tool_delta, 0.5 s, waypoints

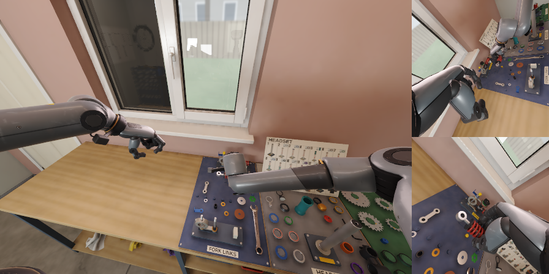R 123 539 434, 14 99 -1, 14 -1 99, 25, tips 17 26 123, 25 68 124, 6 67 125, -14 65 121. L -201 336 367, 1 100 0, -79 1 -62, 13, tips 17 -25 108, 26 -67 109, 6 -44 75, -13 -40 67. Base. Camera 728, 0 58 81, 100 0 0

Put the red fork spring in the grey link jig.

R505318538501499496485t502524492i499487496m500492497r500495499 L500500500500500500501t500500500i500500500m500499500r500500500 B500500500
